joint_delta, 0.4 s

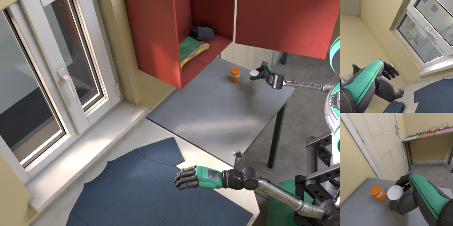R joints -17 18 6 113 -38 -71 138, 404 -466 868, 73 -27 -62, -34 -94 0, 43, tips 16 21 124, 21 78 125, 4 80 125, -13 76 121, -28 76 109. L joints 5 26 10 117 3 -37 23, 574 381 1099, 75 16 -64, -62 -13 -77, 40, tips 15 -20 124, 21 -74 125, 4 -74 125, -12 -74 121, -27 -77 109. Torso joints 333. Base. Camera 358 1006 2169, 24 -64 -73, -96 -25 -9

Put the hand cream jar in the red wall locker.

R559486428556485436434485t502520495i500487498m500493499r500498500l500500500 L500500500500500500500501t500500500m500499500r500500500l500501500 B500500500
